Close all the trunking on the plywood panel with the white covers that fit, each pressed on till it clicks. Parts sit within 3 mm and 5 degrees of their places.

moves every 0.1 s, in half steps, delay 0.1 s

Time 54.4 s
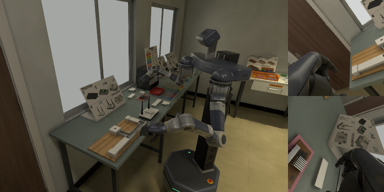C524 R495662674454586523447494416038t515510624i515583625m506544574r490540566l478539559e595636654 L508643434456589510587545481032t515486625i515421625m506457574r490460566l479461560e609653447

R529540585517502507500e483526480 L535474470516492510500
R525542572e470520484 L528478474510496505500
R515542546503500501500e469518487 L516488484
R507538521e477516486
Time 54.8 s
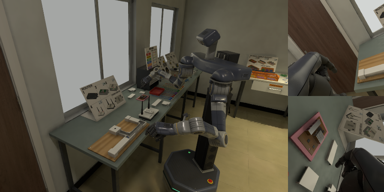C524 R500671692450581531446499416038t515510624i515583625m506544574r490540566l478539559e592642649 L514637428449584516584553491032t515486625i515421625m506457574r490460566l479461560e613654449

R504522505e489510491 L502500499
Re497504497
hold
R502498499
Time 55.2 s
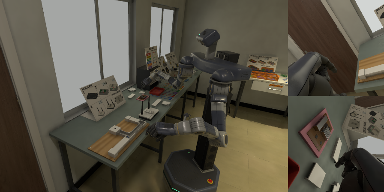C524 R501675693450581531447499416038t515510624i515583625m506544574r490540566l478539559e589645647 L514637428449584517584553490032t515486625i515421625m506457574r490460566l479461560e613654448

R500502500
R498516501502500499500e489508493
R498534501e482514485
R499544498e479516481
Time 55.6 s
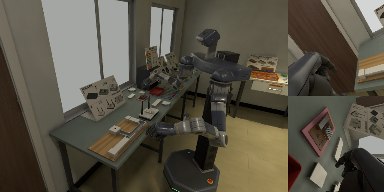C524 R500678693450581532447500415038t515510624i515583625m506544574r490540566l478539559e588645647 L515637428449584517584553490032t515486625i515421625m506457574r490460566l479461560e613654448

R500544500e481516481
R502536499
R502526499
R502512499
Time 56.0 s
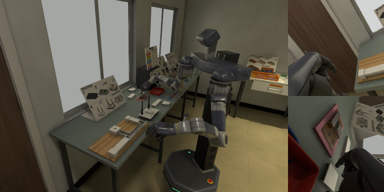C524 R500687693450581532446500416038t515510624i515583625m506544574r490540566l478539559e584648643 L514637428449584517584553490032t515486625i515421625m506457574r490460566l479461560e613654448

hold
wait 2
R502502499
R502504499
hold
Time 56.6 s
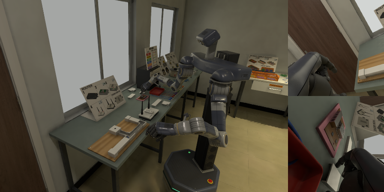C524 R500688693450581532446500416038t515510624i515583625m506544574r490540566l478539559e584649643 L514637428449584517584553490032t515486625i515421625m506457574r490460566l479461560e613654448

hold
hold
R502500499t500506500i500495500
Rt500513500i500488500
Ri500488500
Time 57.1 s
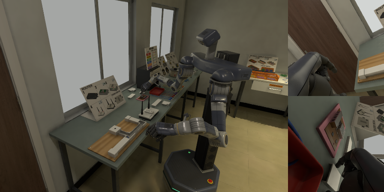C524 R500688693450581532446500416035t514513624i515581625m506544574r490540566l478539559e584649643 L514637428449584517584553490032t515486625i515421625m506457574r490460566l479461560e613654448

Rt502516498i502484498m500500498r500500499l501500499
Rt504531491i505469491m500500497r500500497l501500497
Rt505543483i507457482m500500497
Rt505541483m500500497r500500497
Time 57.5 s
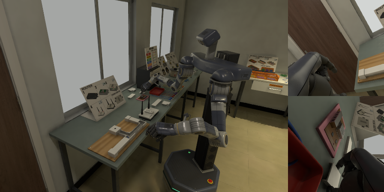C524 R500688693450580532446500416022t515522624i515575625m506544572r490540564l479539558e584649643 L515637428449584517584553490032t515486625i515421625m506457574r490460566l479461560e613654448

Rt504542483i506456481m500500497r500500497l500500498
R503498501t504539485i506459484m500500497l501500498
R501488502t503534487i505462486m500500497r500500497l501501498
R501472502t503529491i504468490m500500497r500500497l500501498
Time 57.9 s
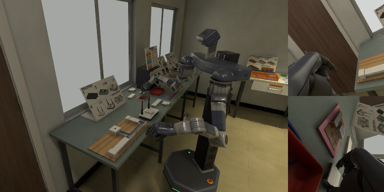C524 R500688693450581532446500416022t514523624i515575625m506544568r490540561l479539555e584649643 L514637428449584517584553490032t515486625i515421625m506457574r490460566l479461560e613654448

R502454499t502521494i502476494m500500497l500500498
R502444499t502513498i499484497m500500497r500501497l500500498
R502444499t502508499i501490499m500500497l500501498e489496504
R502452499t501508499m500500497r500501498l500501498
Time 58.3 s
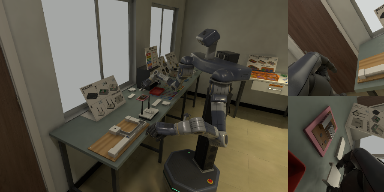C524 R500678693450581532446501416023t514521624i514574625m506544565r490540558l479540552e585648644 L514637428449584517584553490032t515486625i515421625m506457574r490460566l479461560e613654448

R501472497m500501498r500501499
Rt500510498i501490498l500501499
Rt501512498i501489498r499502499
Rt501513498i501488498
R500496500t501515497i502486497
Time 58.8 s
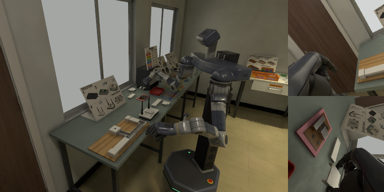C524 R500673693450581532446500416024t515520624i515574625m506545562r490542556l478542551e583647644 L514637428449584516584553490032t515486625i515421625m506457574r490460566l479461560e613654448

R496476495
R490452488
R478430478
R468418464t501516497i501485497
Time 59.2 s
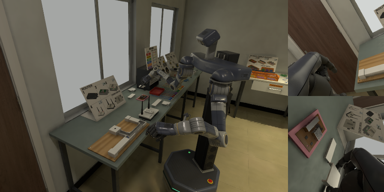C524 R498666692450581532446500416024t515520624i515574625m506545562r490543556l478542551e582646645 L514637428449584516584553490032t515486625i515421625m506457574r490460566l479461560e613654448

R459414458499500498500
R457412457
R457416451
R459422444e473474515
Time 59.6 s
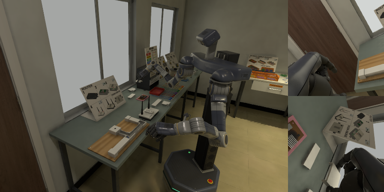C524 R489648683451581532446501416024t515520624i515574625m506545562r490543556l478542551e577642648 L514637428449584516584553490032t515486625i515421625m506457574r490460566l479461560e613654448

R462430432
R462438422
R466452412
R470464407499500498500
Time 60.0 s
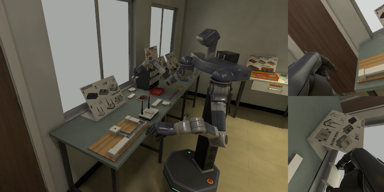C524 R480633667451581532446501416024t515520624i515574625m506545562r490543556l478542551e570637650 L514637428449584516584553490032t515486625i515421625m506457574r490460566l479461560e613654448

R475476403
R478482400
R482490397e477508482
R484496396498500501500e477508482
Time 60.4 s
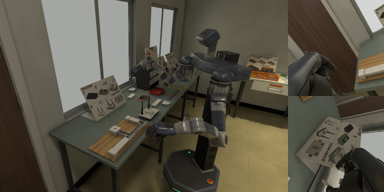C524 R474629645452582532446501416024t515520624i515574625m506545562r490543556l478542551e564638647 L514637428449584516584553490032t515486625i515421625m506457574r490460566l479461560e613654448

R485498395t500515497i502486498e472508479
R485500395e467504477
R484500396
R484498396
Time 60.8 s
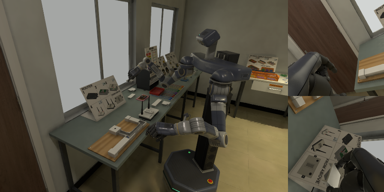C524 R470629622452582532446501416024t514521624i515574626m506545562r490543556l478542551e558639643 L514637428449584517584553490032t515486625i515421625m506457574r490460566l479461560e613654448

R484498396497498499500t501514497
R484498396t501513497i501487497
R484498398500500500500
R486498397
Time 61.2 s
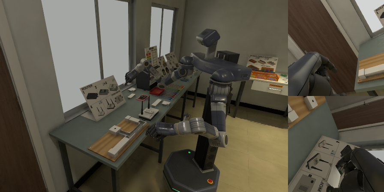C524 R466629599453583530447501415024t514520624i515574625m506545562r490543556l478542551e549638637 L514637428449584516584553490032t515486625i515421625m506457574r490460566l479461560e613654448

R485498395t501514497i502486497e450480463
R484498396t501516497i502484497
R484498398498500501500t501517497
R484500398t502517497
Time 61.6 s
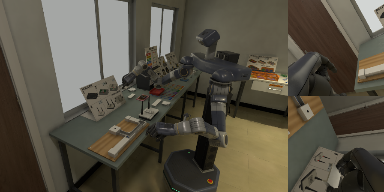C524 R462628576453583531446501416024t514520624i515574625m506545562r490543556l478542551e538634628 L514637428449584517584553490032t515486625i515421625m506457574r490460566l479461560e613654448

R486500397
R486498397499500498500
R485498395t501516497e458468436
R485502395t501517496i502483496e467470435
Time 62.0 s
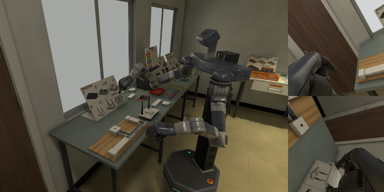C524 R458629553454584531446501416024t515521624i515574625m506545562r490543556l478542551e528630615 L514637428449584516584553490032t515486625i515421625m506457574r490460566l479461560e613654448

R489508399t502520495i503480495e474476433
R493514399t502523494i503477494
R498526402498498501500t502526493i503475493
R504538406t502529492i503472492
